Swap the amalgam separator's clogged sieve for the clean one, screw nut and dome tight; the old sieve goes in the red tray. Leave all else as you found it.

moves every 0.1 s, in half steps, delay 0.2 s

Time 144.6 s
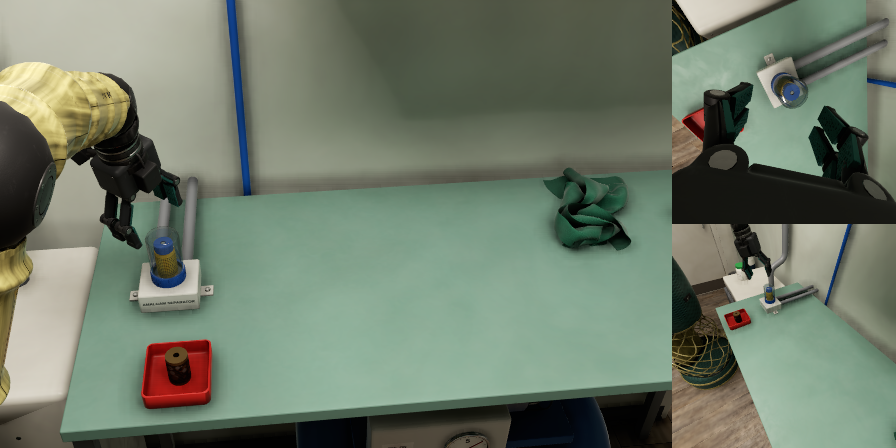C537 R425675487508594534541465584084e434574358

R492478473520476485500e566520436
R499492492e537514477
R498498498500498498500e512504496
hold
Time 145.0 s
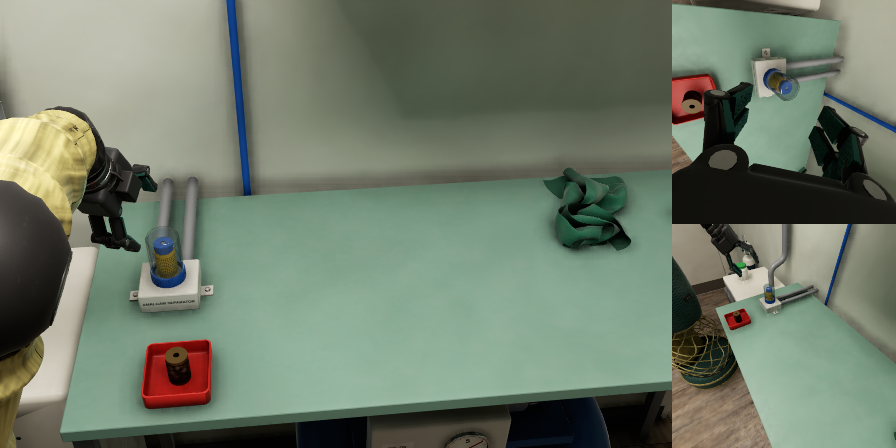C537 R424669480511585552518447583084e443576342

hold
hold
hold
R500502502
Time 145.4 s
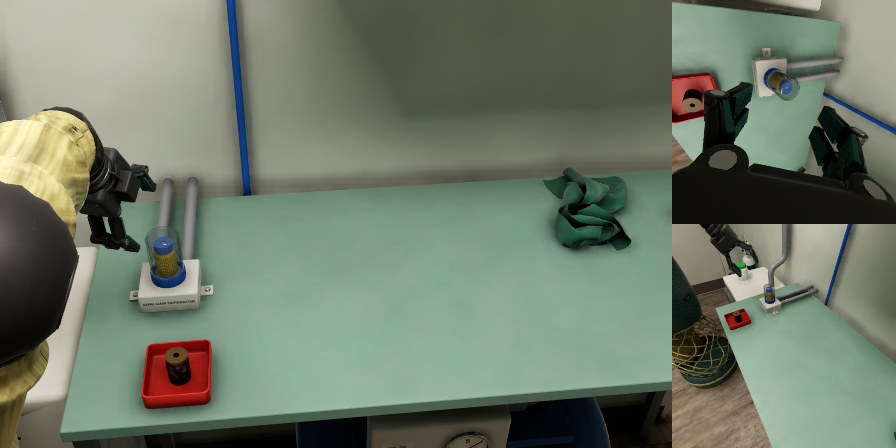C537 R423669480511585552517447583084e444576342

hold
hold
hold
hold
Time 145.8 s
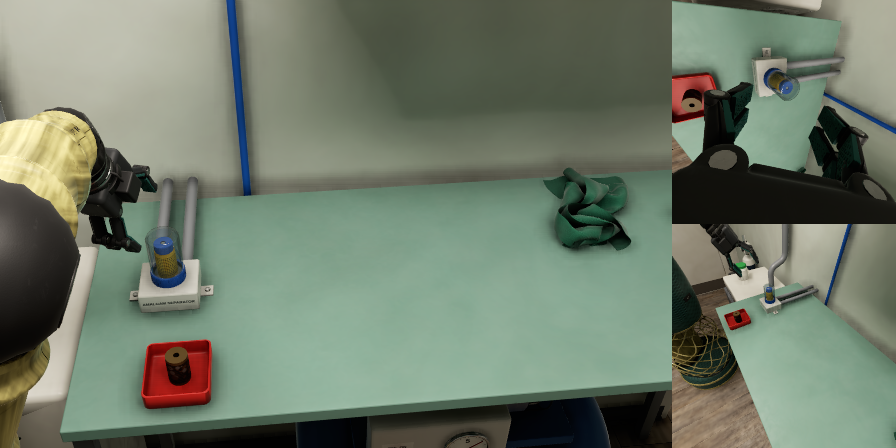C537 R424669480511585552517447583084e444576342

hold
hold
hold
hold
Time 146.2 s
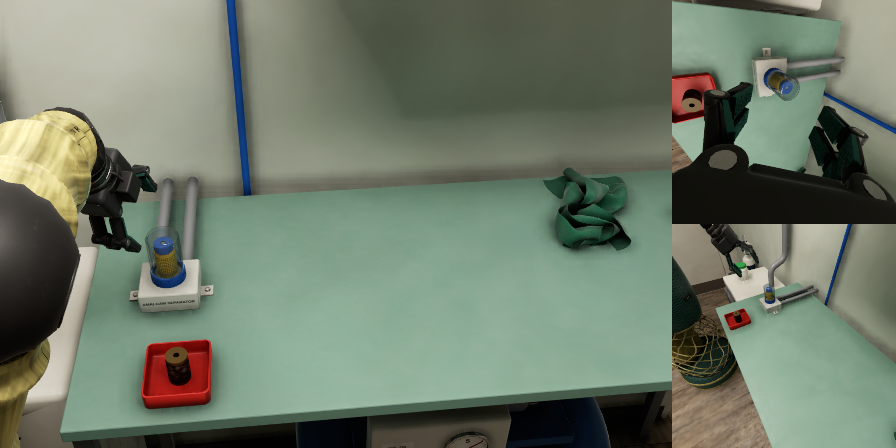C537 R424669480511585552517447583084e444576342

hold
hold
hold
hold
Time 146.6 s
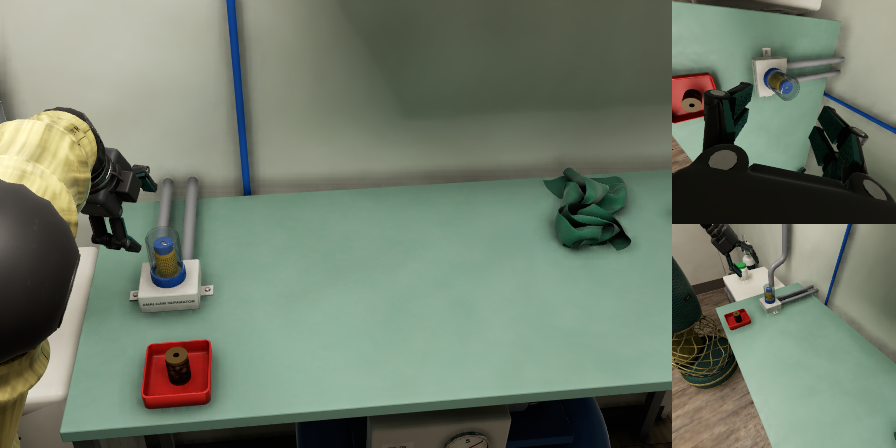C537 R424669480511585552517447583084e444576342

done
